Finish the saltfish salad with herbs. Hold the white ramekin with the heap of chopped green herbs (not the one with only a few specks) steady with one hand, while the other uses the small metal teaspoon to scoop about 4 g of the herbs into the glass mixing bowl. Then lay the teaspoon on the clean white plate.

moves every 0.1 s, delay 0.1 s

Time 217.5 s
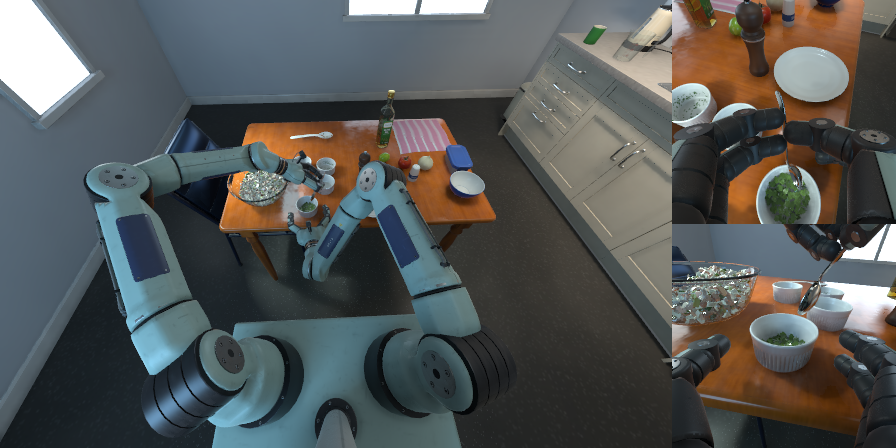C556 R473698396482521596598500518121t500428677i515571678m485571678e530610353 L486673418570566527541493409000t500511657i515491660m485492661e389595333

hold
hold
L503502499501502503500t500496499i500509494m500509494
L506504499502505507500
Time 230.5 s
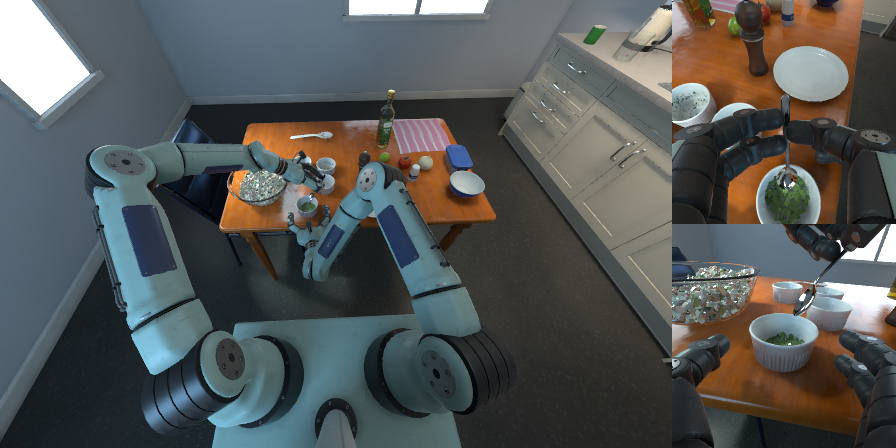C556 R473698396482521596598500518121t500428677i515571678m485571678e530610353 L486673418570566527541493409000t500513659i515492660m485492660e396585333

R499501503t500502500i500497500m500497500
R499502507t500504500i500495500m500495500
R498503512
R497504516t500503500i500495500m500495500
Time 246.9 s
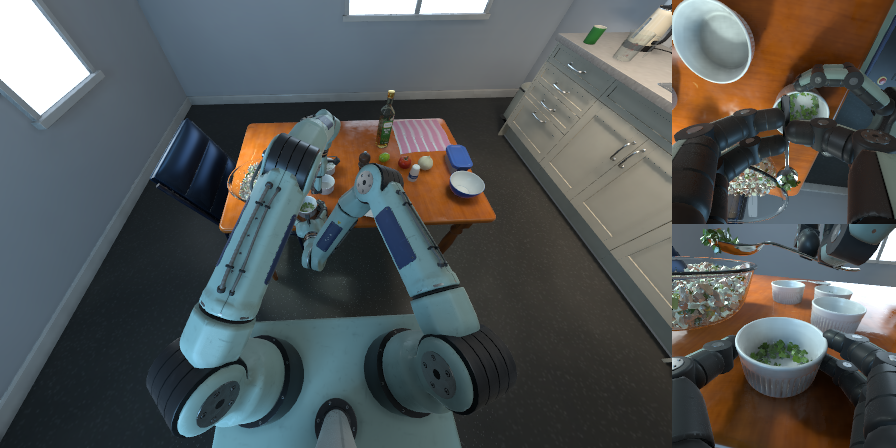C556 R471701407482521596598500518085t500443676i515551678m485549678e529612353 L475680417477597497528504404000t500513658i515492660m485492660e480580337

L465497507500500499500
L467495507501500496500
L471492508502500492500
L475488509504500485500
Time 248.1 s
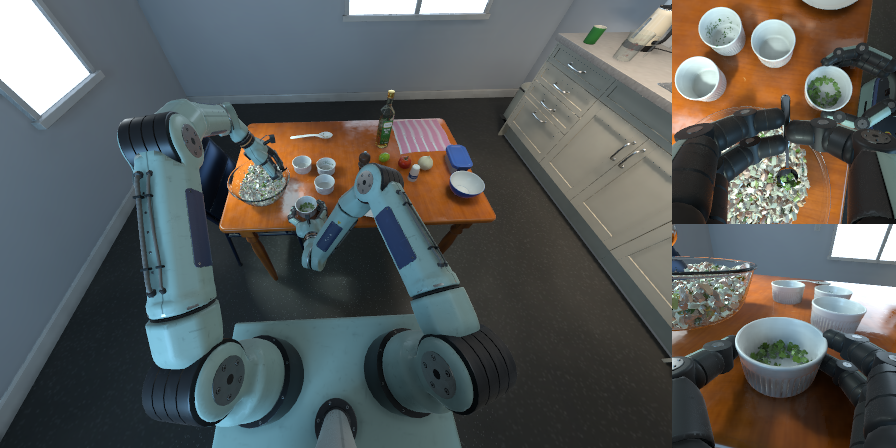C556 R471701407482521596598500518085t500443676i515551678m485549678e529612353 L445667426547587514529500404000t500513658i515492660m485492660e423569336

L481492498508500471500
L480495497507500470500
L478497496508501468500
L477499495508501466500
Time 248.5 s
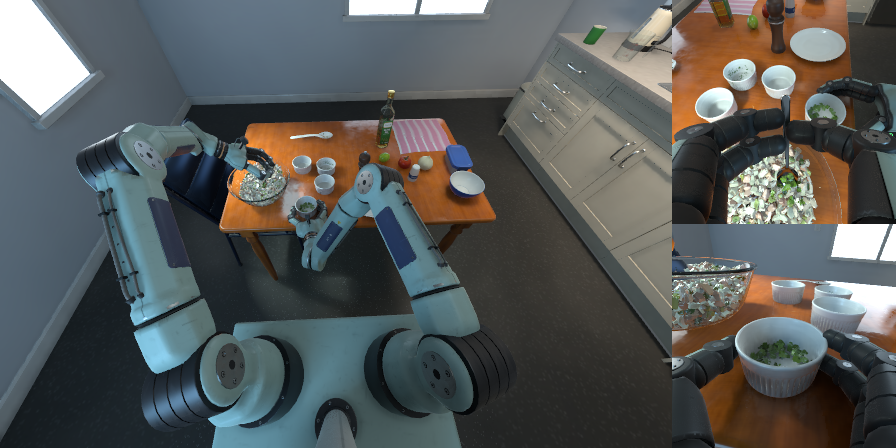C556 R471701407482521596598500518085t500443676i515551678m485549678e529611353 L437662425577560521527498404000t500513658i515492660m485492660e401580333

L476500495508501466500
L477500496508500467500
L481499496507500472500
L487499496505500478500
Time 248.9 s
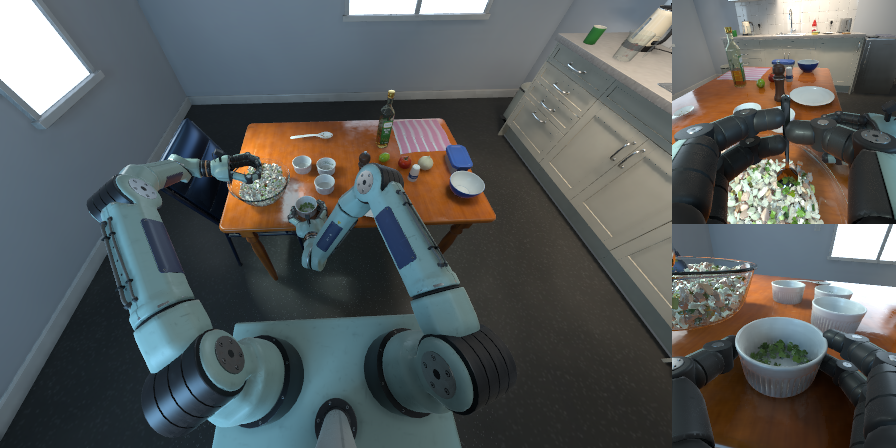C556 R471701407482521596598500518085t500443676i515551678m485549678e529611353 L428660424596516524525497403000t500513658i515492660m485492660e385606332

L496497496503500488500
L505495495501500497500
L514491492499500504500
L521491488497500509500
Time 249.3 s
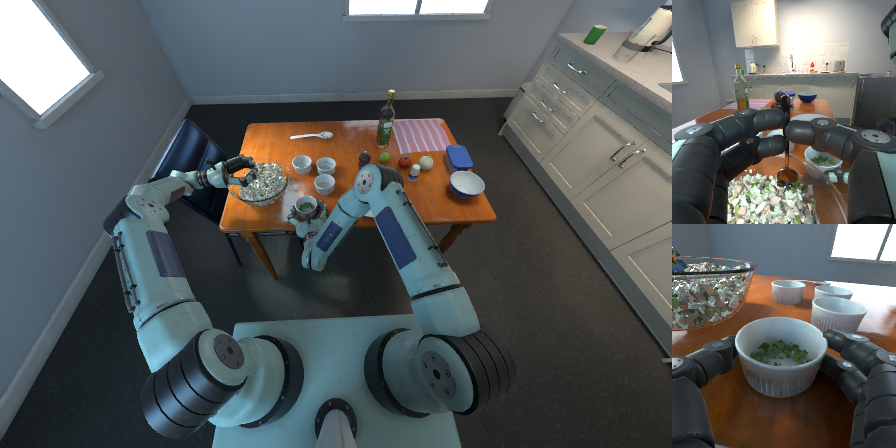C556 R471701407482521596598500518085t500443676i515551678m485549678e529611353 L425658422597497525525497403000t500513658i515492660m485492660e382617331

L527490486497500512500
L532490485496499515500
L537491485496499517500e519435492
L542495487495499518500e527441495
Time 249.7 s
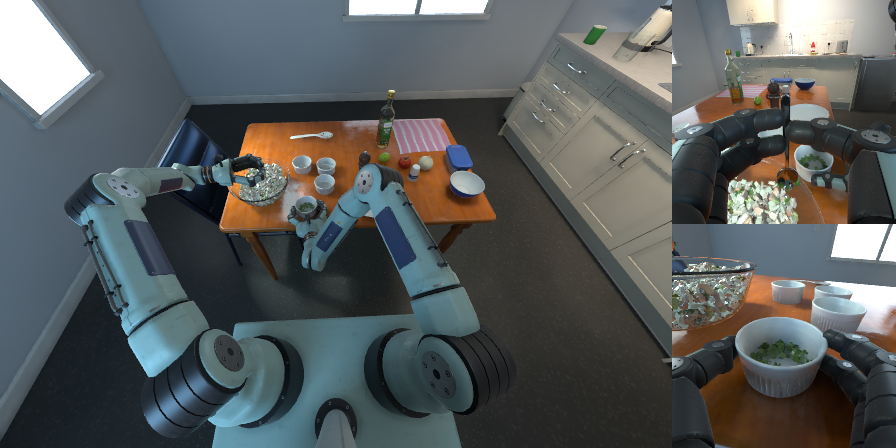C556 R471701407482521596598500518085t500443676i515551678m485549678e529612353 L436655416596513526526497404000t500513658i515492660m485492660e383594327

L547502492495500518500e533450498
L550507497495500518500
L551511500496499518500
L551514501496499517500
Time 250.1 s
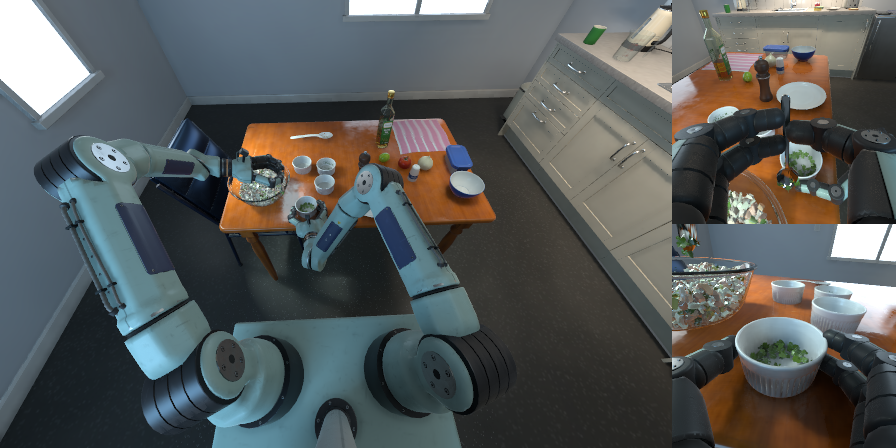C556 R471702407482521596598500518085t500443676i515551678m485549678e529612353 L455656413589539525528498404000t500513658i515492660m485492660e396573327

L548515502496499515500
L543517503497499513500
L538520503498499511500
L532521503498499509500
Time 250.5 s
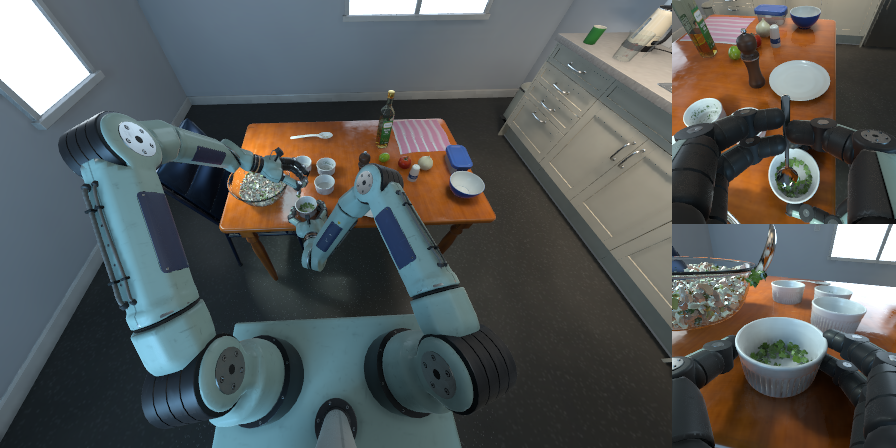C556 R471702407482521596598500518085t500443676i515551678m485549678e529612353 L475664413578558524530499405000t500513658i515492660m485492660e412565330

L526519503498500507500
L518514502499500505500
L512509501
L505504500
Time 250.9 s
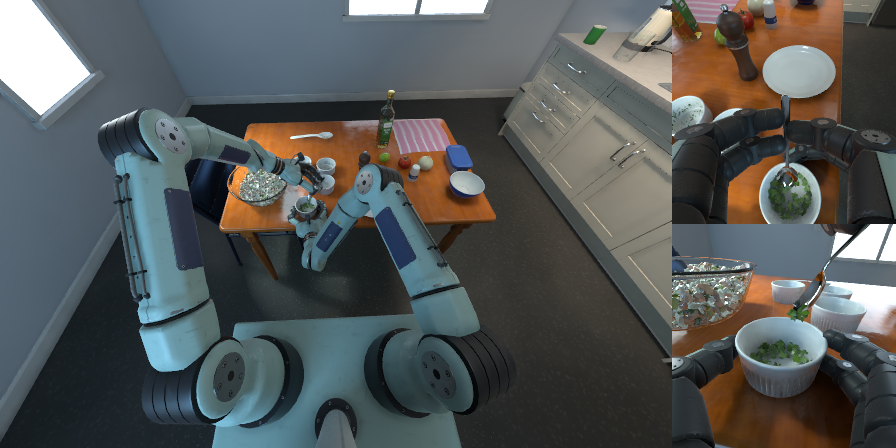C556 R471702407482521596598500518085t500443676i515551678m485549678e529612353 L486672415571566522530500405000t500513658i515492660m485492660e422566334

L502501500500500501500
hold
L500499500
hold
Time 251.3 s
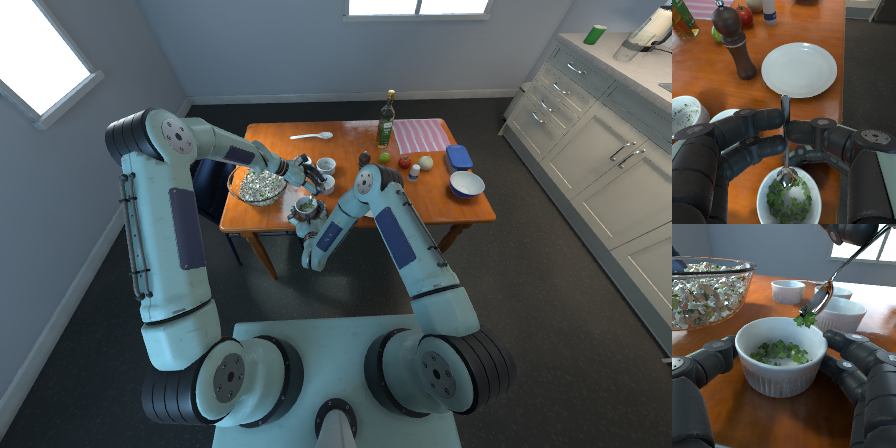C556 R471702407482521596598500518085t500443676i515551678m485549678e529612353 L488673415570567522530500405000t500513658i515492660m485492660e424567335

hold
L492508503502500492500
L484516505503500485500
L482522504503500484500
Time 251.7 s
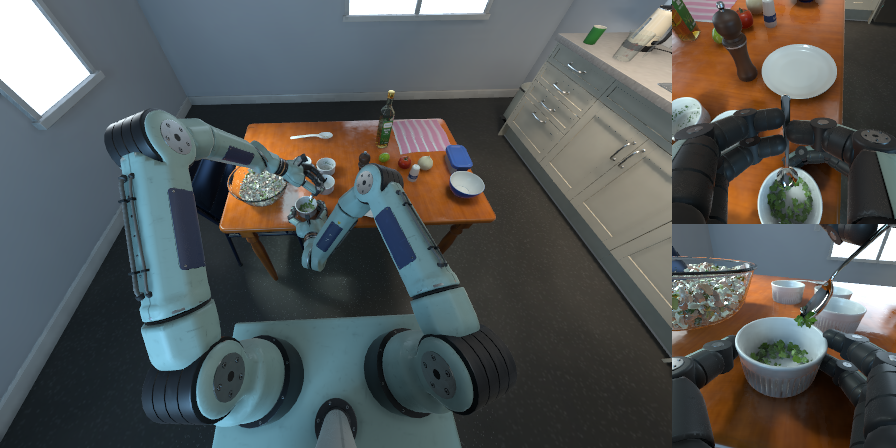C556 R471702407482521596598500518085t500443676i515551678m485549678e528612353 L487674415573564523530500405000t500513658i515492660m485492660e420569336

L489520502503500488500
L497516501502500495500
L502515502499500503500
L508515504496500514500
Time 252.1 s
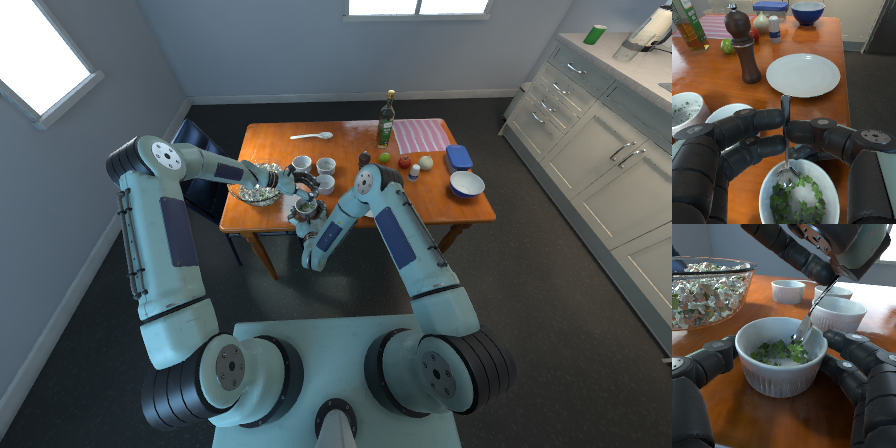C556 R471702407482521596598500518085t500443676i515552678m485549678e529612353 L482682416582551525530498405000t500513658i515492660m485492660e409583339

L512515506494500523500e547480506
L510513507493498526500e553478504
L504512506493495525500e552481502
L499510503494494520500e544485500
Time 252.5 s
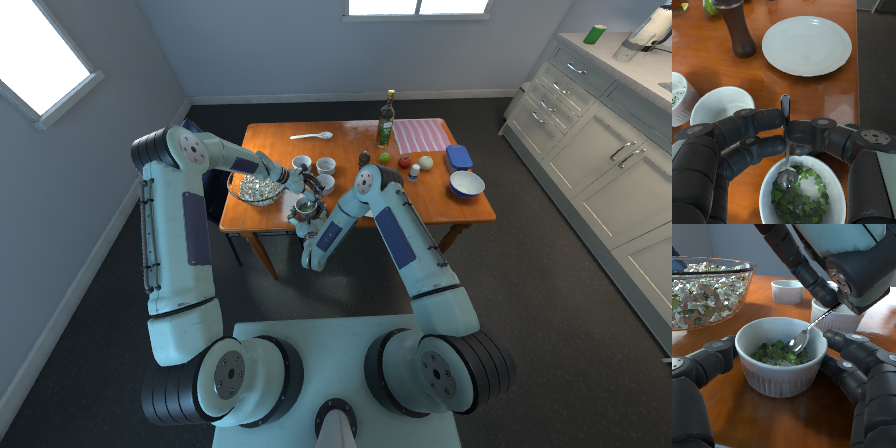C556 R471701407482521596598500518085t500443676i515552678m485549678e529612353 L485689418566573520531499405000t500513658i515492660m485492660e425578341

L495509500495493516500e537489498
L491507497497493511500e526490497
L490505494498495507500
L491502495498497504500
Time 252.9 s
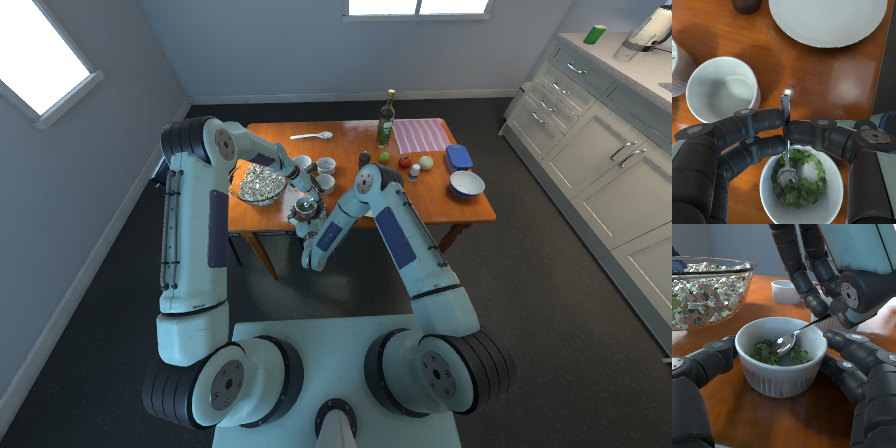C556 R471701407482521596598500518085t500443676i515552678m485549678e529612353 L483693419545587520539500408000t500513658i515492660m485492660e440572340

L495501498499499503500
L499501501498500505500
L503500502496500508500
L506500503495500513500
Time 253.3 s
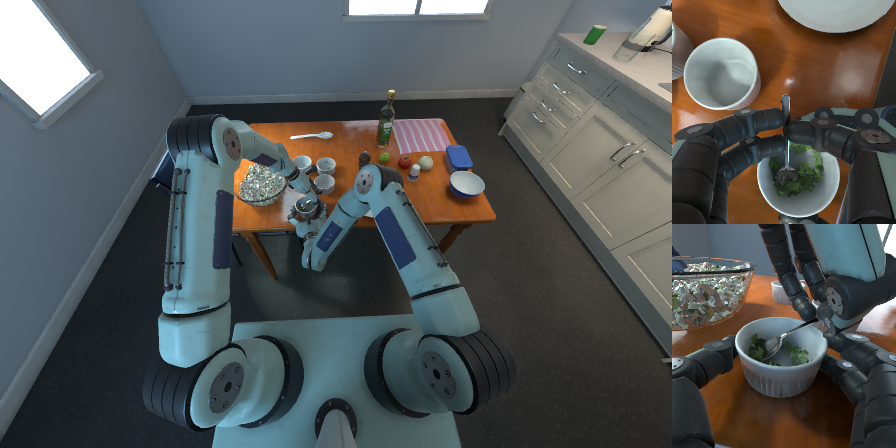C556 R471702407482521596598500518085t500443676i515552678m485549678e529612353 L480694418539590518542500409000t500513659i515492660m485492660e444571340

L508501503493500517500
L509502504492500520500
L510504504491501523500
L511504501490502524500
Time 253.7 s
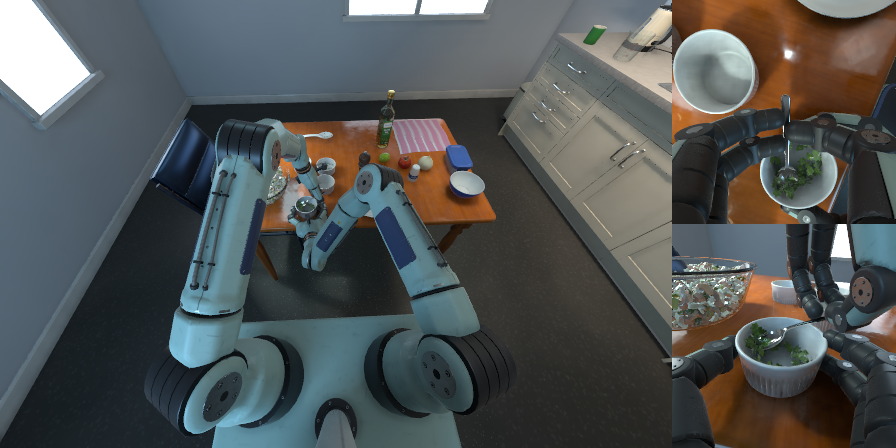C556 R471702407482521596598500518085t500443676i515552678m485549678e529612353 L482694419518598509542501409000t500513659i515492660m485492660e465575340

L513503498491504523500
L513498496494506518500
L512493495496506513500
L509489496497506509500
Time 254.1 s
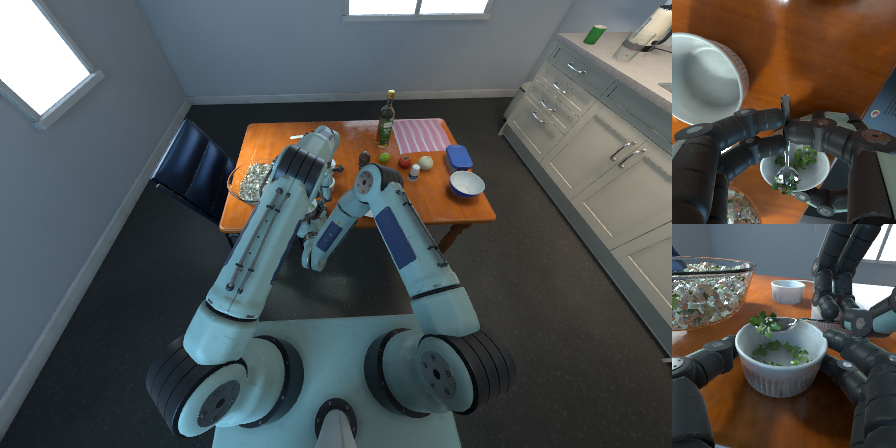C556 R471702407482521596598500518085t500443676i515552678m485549678e529612353 L487695418488599498536502407000t500513659i515492660m485492660e484590339

L507489496498505507500
L504492497499503504500
hold
hold
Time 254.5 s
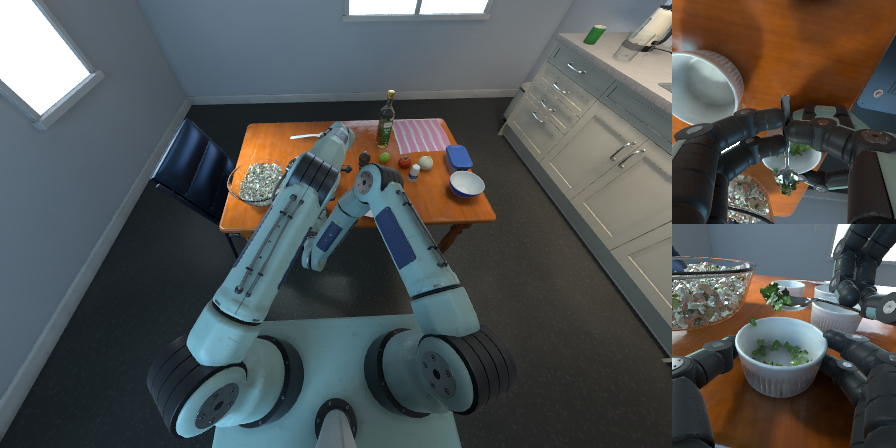C556 R471702407482521596598500518085t500443676i515552678m485549678e529612353 L489691417477597496529503404000t500513659i515492660m485492660e489592337

hold
L500500500
hold
hold
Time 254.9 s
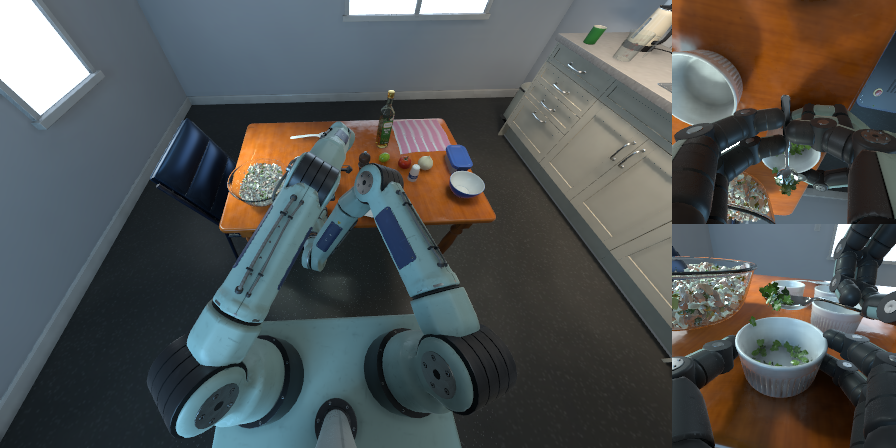C556 R471702407482521596598500518085t500443676i515552678m485549678e529612353 L489691416477597496529503404000t500513659i515492660m485492660e489592337

hold
hold
hold
hold
hold
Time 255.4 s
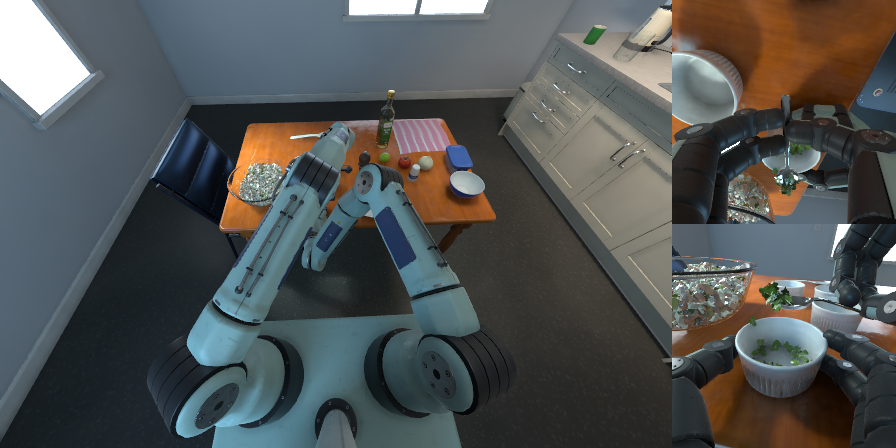C556 R471702407482521596598500518085t500443676i515552678m485549678e529612353 L489691416477597496529503404000t500513659i515492660m485492660e489592337

hold
hold
hold
hold
hold
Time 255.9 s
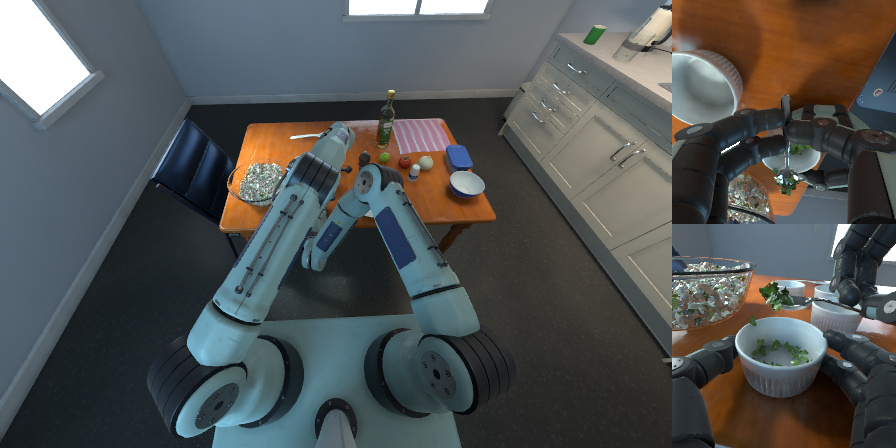C556 R471702407482521596598500518085t500443676i515552678m485549678e529612353 L489691416477597496529503404000t500513659i515492660m485492660e489592337

hold
hold
hold
hold
hold
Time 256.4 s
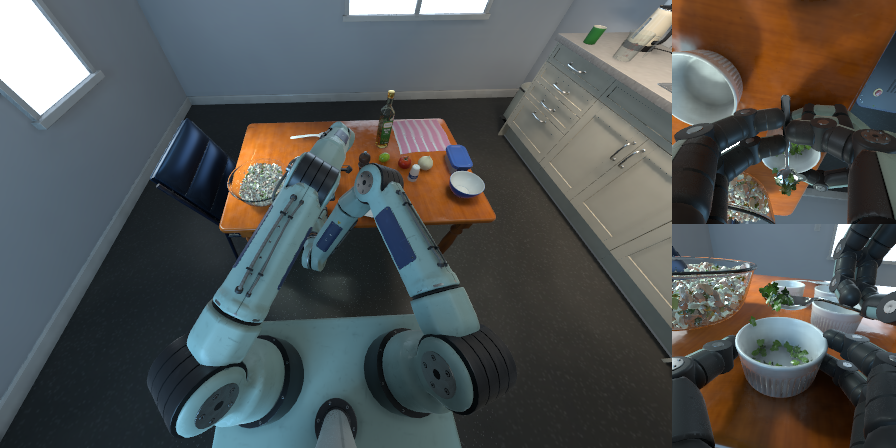C556 R471702407482521596598500518085t500443676i515552678m485549678e529612353 L489691416477597496529503404000t500513659i515492660m485492660e489592337

hold
hold
hold
hold
hold
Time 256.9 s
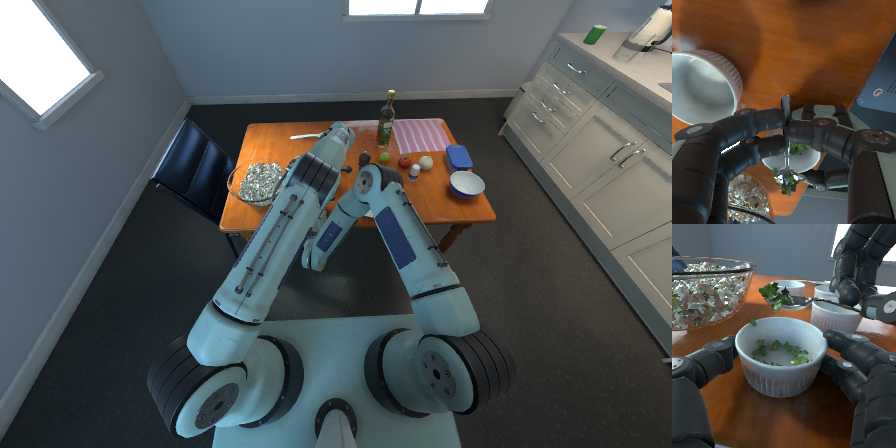C556 R471702407482521596598500518085t500443676i515552678m485549678e529612353 L489691416477597496529503404000t500513659i515492660m485492660e489592337

hold
hold
hold
hold
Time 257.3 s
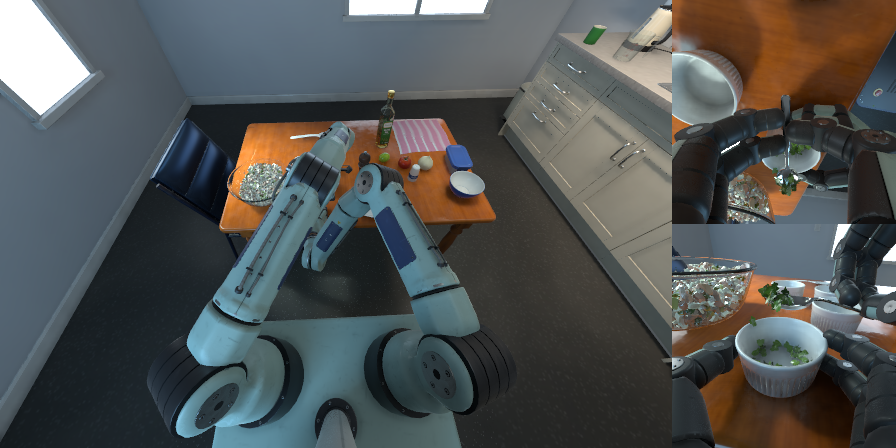C556 R471702407482521596598500518085t500443676i515552678m485549678e529612353 L489691416477597496529503404000t500513659i515492660m485492660e489592337

hold
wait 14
L499497500
L497493501
L494488501
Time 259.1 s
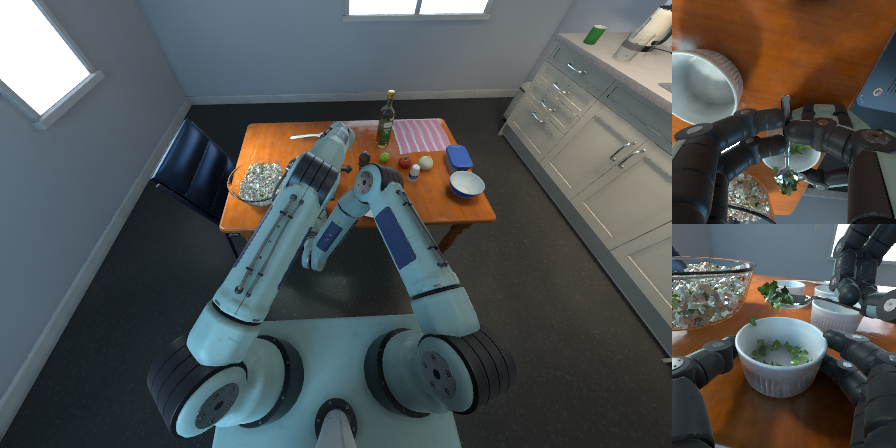C556 R471702407482521596598500518085t500443676i515552678m485549678e529612353 L489690416477597496529503404000t500513659i515492660m485492660e489592337

L491484501
L486482501
L481483502
L475487503
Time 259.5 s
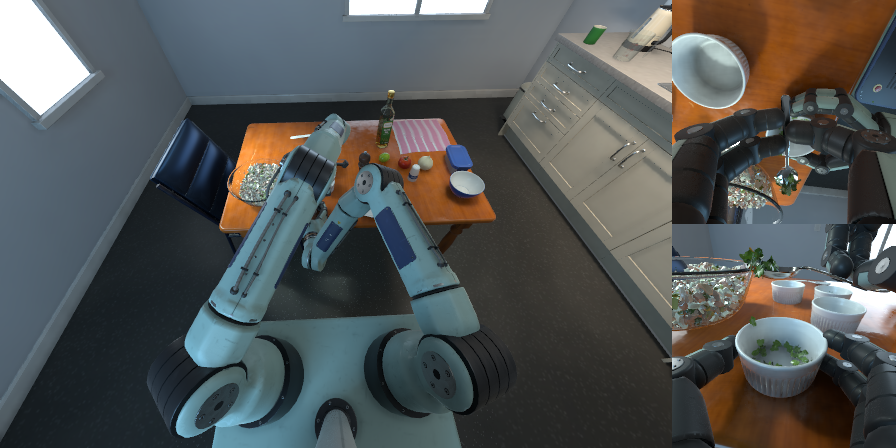C556 R471702407482521596598500518085t500443676i515552678m485549678e529612353 L484684417478597496529503404000t500513659i515492660m485492660e487587337

L470491504
L465495505
L464496505
L464496505
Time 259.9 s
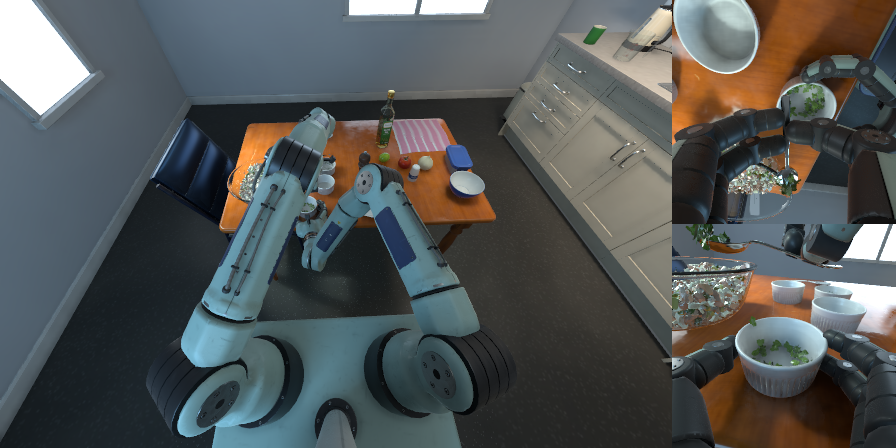C556 R471702407482521596598500518085t500443676i515552678m485549678e529612353 L471680419478597496529503404000t500513659i515492660m485492660e481583338

L465495505500500498500
L468493506502501493500
L471490508503500487500
L475486509505500480500
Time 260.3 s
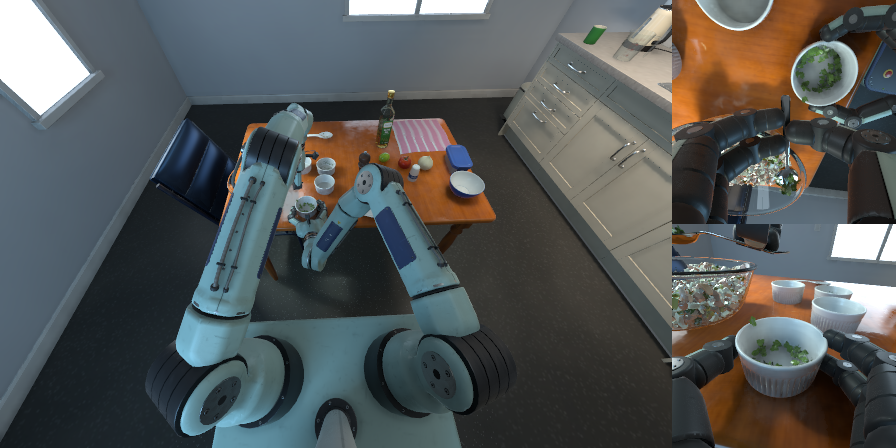C556 R471702407482521596598500518085t500443676i515552678m485549678e529612353 L457678421484599498529502404000t500513659i515492660m485492660e471579340

L478484509506500475500e442478498
L480482507507501471500e436481495
L481483504508501469500e432487493
L480483502508500469500e433494492
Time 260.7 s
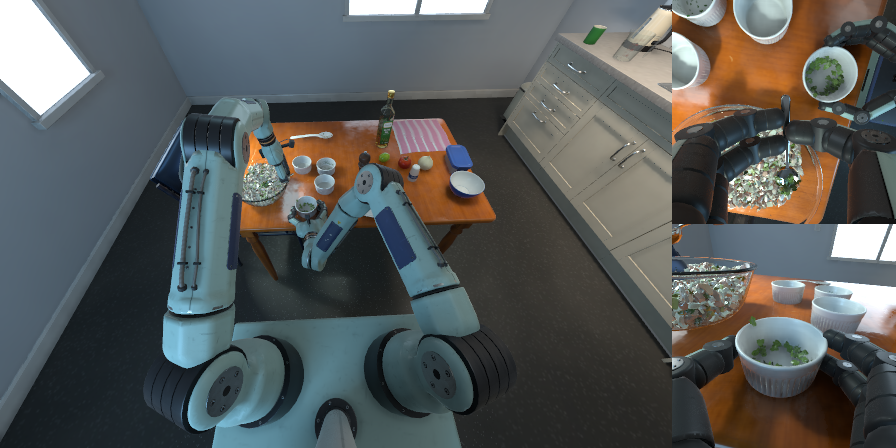C556 R471702407482521596598500518085t500443676i515552678m485549678e529612353 L449671425521598506528500404000t500513659i515492660m485492660e448571340

L480484501508500469500e435503493
L481487500508501469500e437512493
L481490499508501470500e440521495
L480492498508500469500e444530496
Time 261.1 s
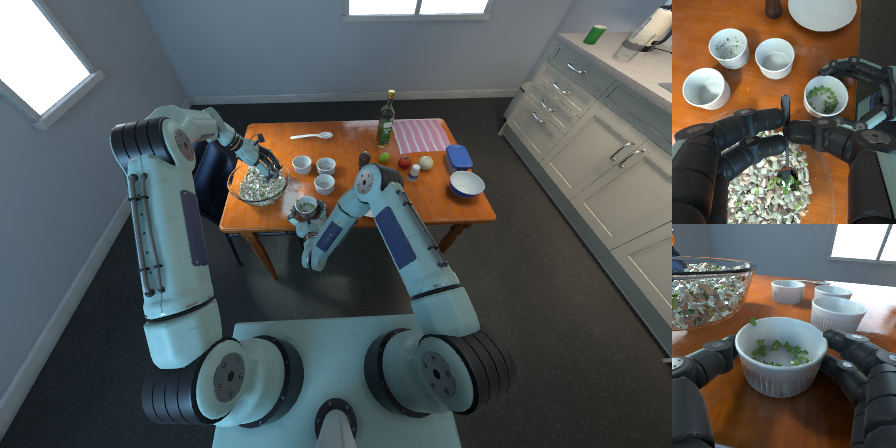C556 R471702407482521596598500518085t500443676i515552678m485549678e529612353 L442665426560578516527498404000t500513659i515492660m485492660e421571337

L479495497508500468500
L478498496508501467500
L477499495508501466500
L476499495508501465500
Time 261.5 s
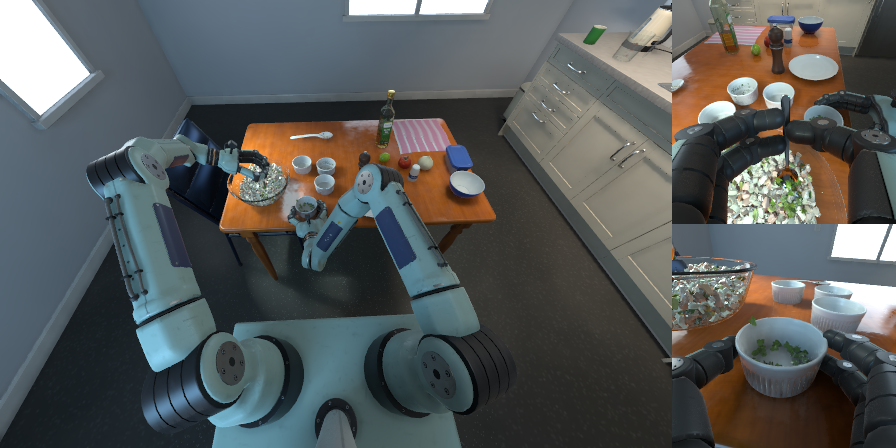C556 R471701407482521596598500518085t500443676i515552678m485549678e529612353 L433662425588543522525497403000t500513659i515492660m485492660e399586335

L478499495508500468500
L482500496507500473500
L490498496505500481500
L498497496502500490500
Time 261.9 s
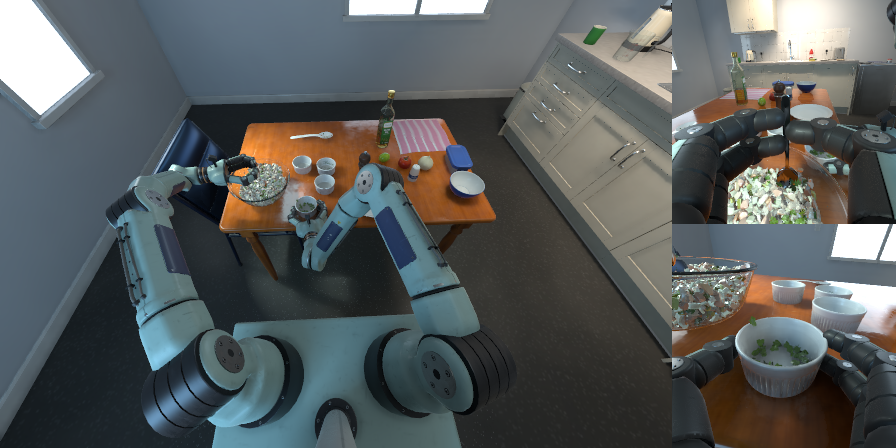C556 R471701407482521596598500518085t500443676i515552678m485549678e529611353 L425660423597502524524497403000t500513659i515492660m485492660e386613334

L510493493500500500500
L519491490498500507500
L525490487497500511500
L529490485496500513500
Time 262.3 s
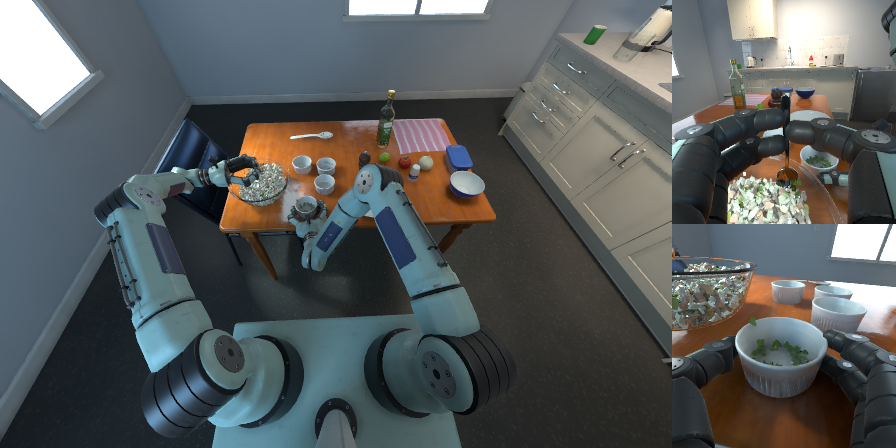C556 R471701407482521596598500518085t500443676i515552678m485549678e529612353 L429657420597504524525497403000t500513659i515492660m485492660e385609332

L532490485496499515500
L539494486496499517500
L546499489495500519500e535444496
L552505494495500519500e542453500
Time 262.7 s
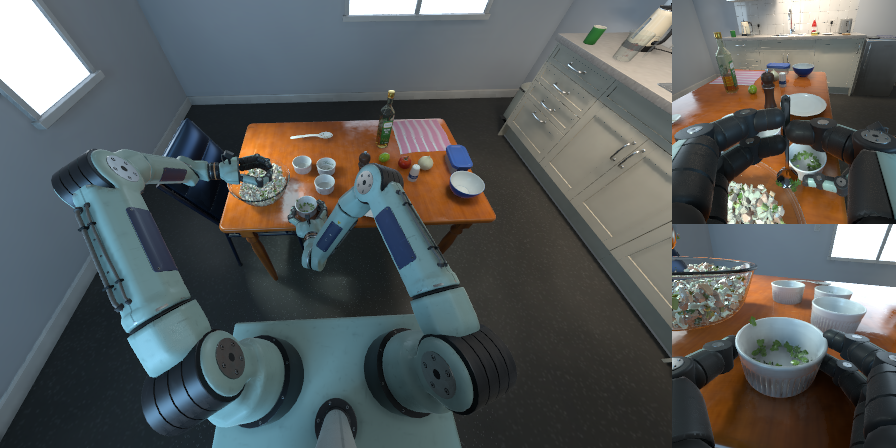C556 R471701407482521596598500518085t500443676i515552678m485549678e529612353 L444655414593526525527497404000t500513659i515492660m485492660e390583329

L554509498495499519500
L553513500495499518500
L550515502496499516500
L546518503497499514500
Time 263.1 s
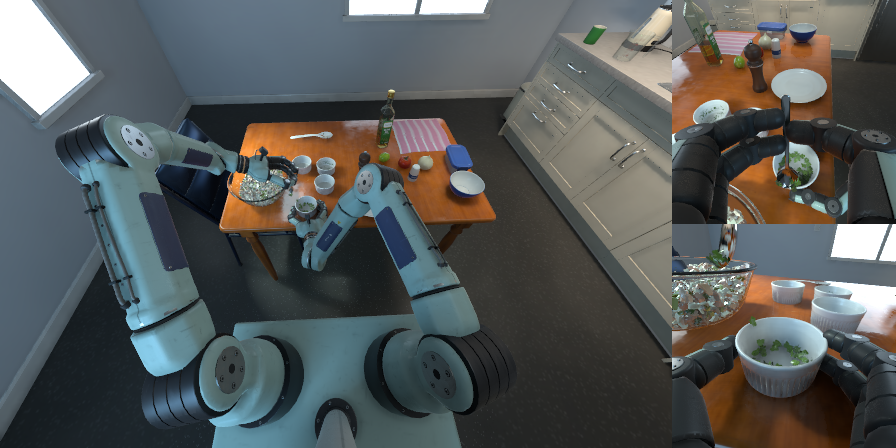C556 R471701407482521596598500518085t500443676i515552678m485549678e529611353 L467660413583551523528498404000t500513659i515492660m485492660e408567330

L541520503497499512500
L535521503498500510500
L528520504498500508500
L520515503499499505500
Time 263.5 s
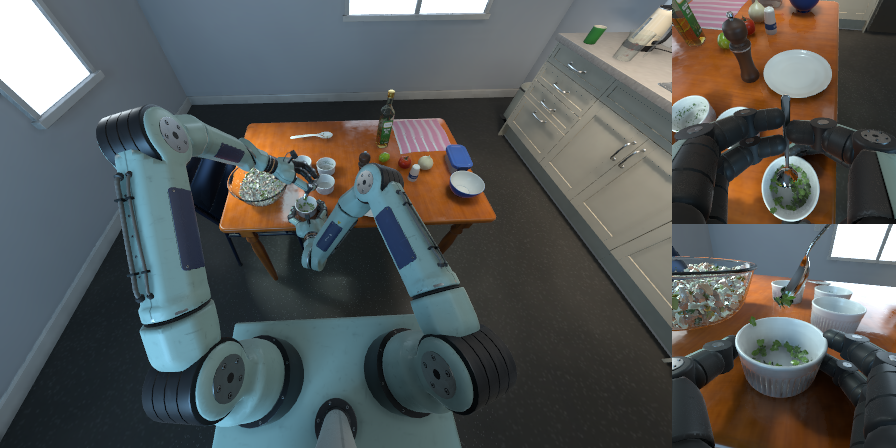C556 R471701407482521596598500518085t500443676i515552678m485549678e529611353 L483669414573564521529499404000t500513659i515492660m485492660e423564333

L513510501500499503500
L506504500
hold
L500500500
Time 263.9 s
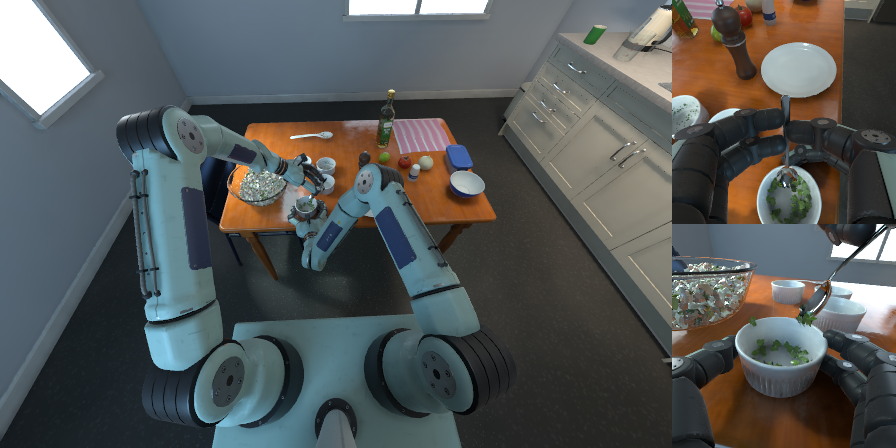C556 R471701407482521596598500518085t500443676i515552678m485549678e529611353 L487673415571567522530499405000t500513659i515492660m485492660e429565335

hold
hold
hold
hold
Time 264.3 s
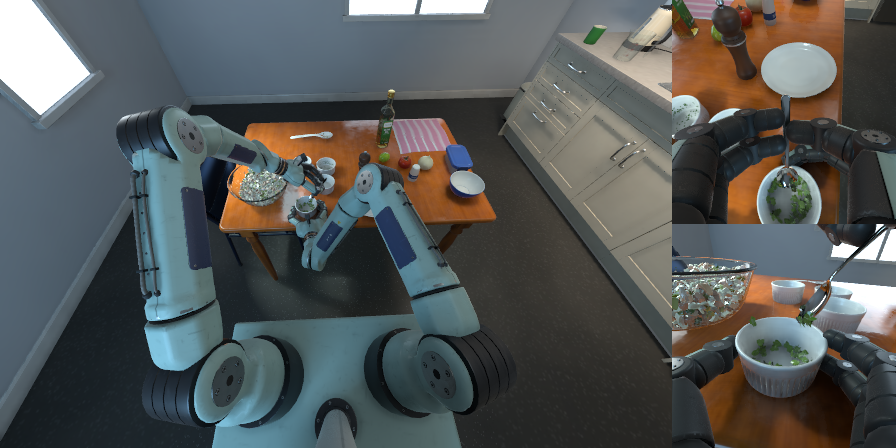C556 R471701407482521596598500518085t500443676i515552678m485549678e529611353 L487673415571567522530499405000t500513659i515492660m485492660e429565335

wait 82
L495507497502495493500
L490514493505489487500e460514499
L487519492505490485500
L491519494505496488500
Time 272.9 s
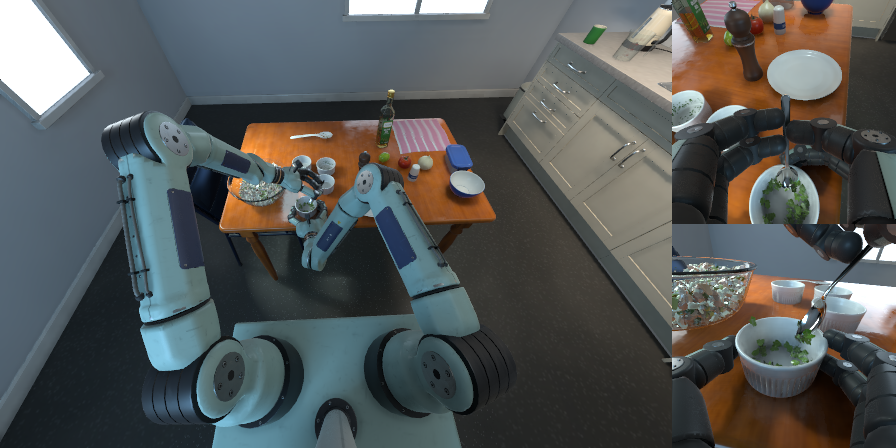C556 R471701407482521596598500518085t500443676i515552678m485549678e529611353 L485676413576558531539499408000t500513659i515492660m485492660e421568335

L497518496
L501515498499500502500
L507513499495500511500e520493504
L512513501493500518500e535484503
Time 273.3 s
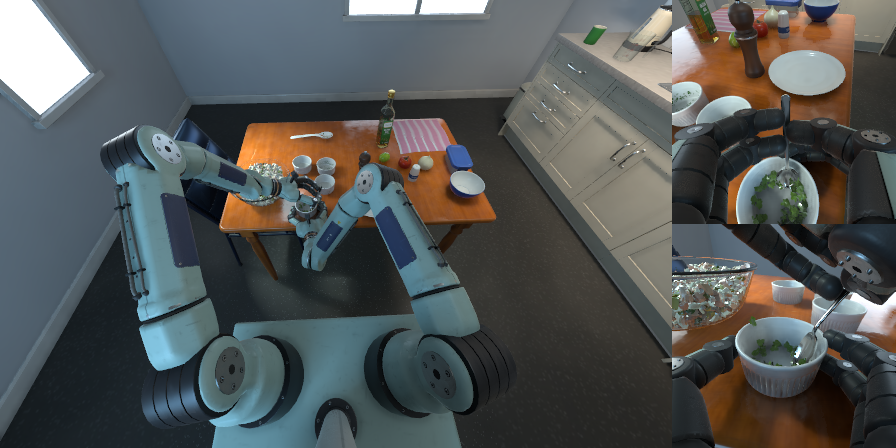C556 R471701407482521596598500518085t500443676i515552678m485549678e529611353 L484684412577554533540499408000t500513659i515492660m485492660e413576337

L510511501493501520500e543482502
L505509499494502518500e544484501
L499508497495504516500
L497508496495506514500
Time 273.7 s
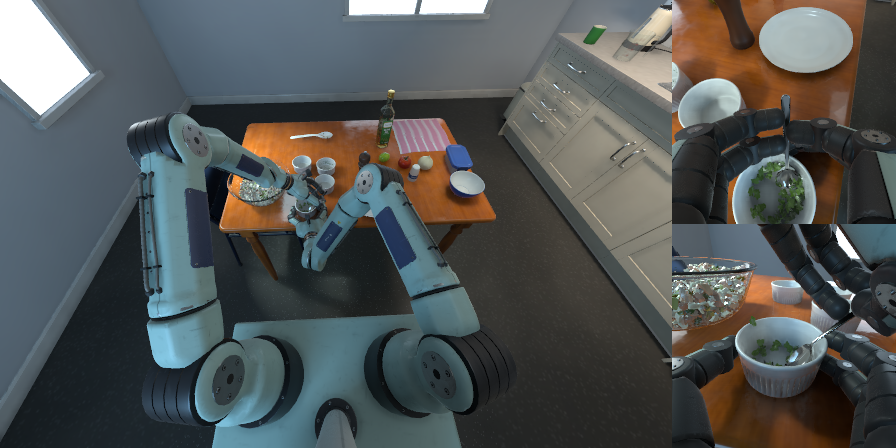C556 R471701407482521596598500518085t500443676i515552678m485549678e529612353 L487689412561575526538501407000t500513659i515492660m485492660e428570338

L495508496495506513500
L493507497496505512500
L493505498498504509500
L494503498499502505500
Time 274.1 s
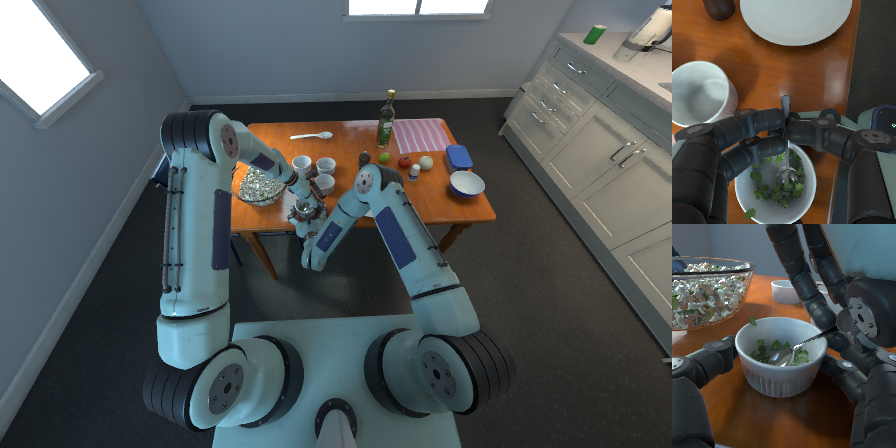C556 R471701407482521596598500518085t500443676i515552678m485549678e529612353 L484692410549586516530501405000t500513659i515492660m485492660e443568338

L498501498499500504500
L501499498498500505500
L505498499498500508500
L506498501497500511500
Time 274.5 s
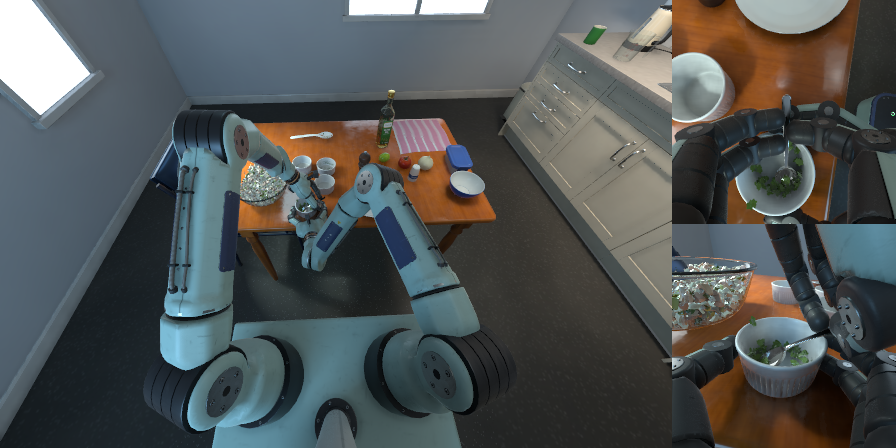C556 R471701407482521596598500518085t500443676i515552678m485549678e529612353 L483692409543589514529501404000t500513659i515492660m485491660e448567337

L507498502496500515500
L509497502495500517500
L510498504495499519500
L510499508495497520500
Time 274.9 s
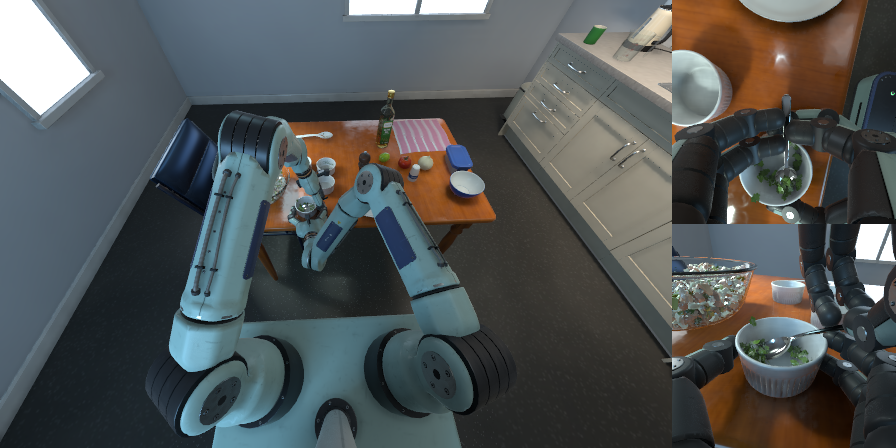C556 R471701407482521596598500518085t500443676i515552678m485549678e529612353 L486692410523597508529502404000t500513659i515492660m485491660e466568335

L510501509494496521500
L509504509494496521500
L507506508494496520500
L505502508495495517500
